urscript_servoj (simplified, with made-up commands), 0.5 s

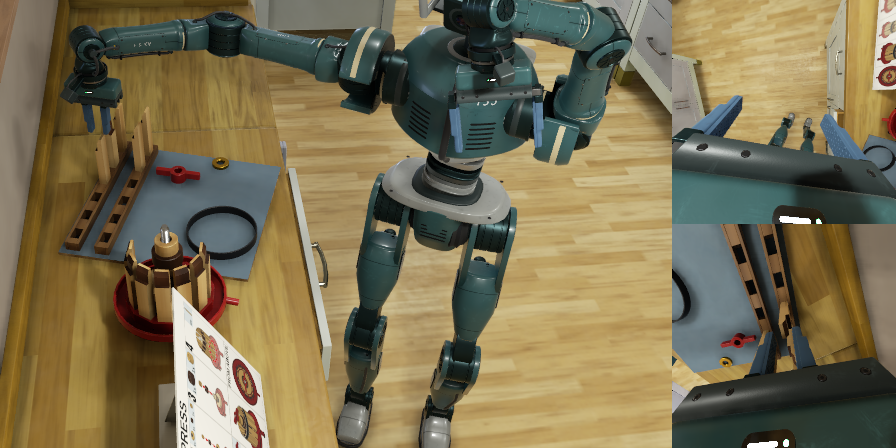R joints 72 91 -64 51 -94 96 -53, 277 -748 1105, 0 0 -100, 22 -98 0, 24. L joints 153 3 -129 53 -46 111 -139, 459 126 1472, 18 30 -94, 20 -94 -26, 110. Torso joints 502. Base. Camera 1561 210 2239, -71 -21 -67, -35 93 7
right: servoj([1.2598, 1.5960, -1.1250, 0.8930, -1.6488, 1.6789, -0.9279])
right: rq_move(199)
left: servoj([2.6727, 0.0563, -2.2453, 0.9260, -0.7977, 1.9421, -2.4206])
left: rq_move(0)
set_torso([0.502])
set_base([0.000, 0.000, 0.0000])

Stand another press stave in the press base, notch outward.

right: servoj([1.2172, 1.5967, -1.1640, 0.8954, -1.5968, 1.6166, -0.9220])
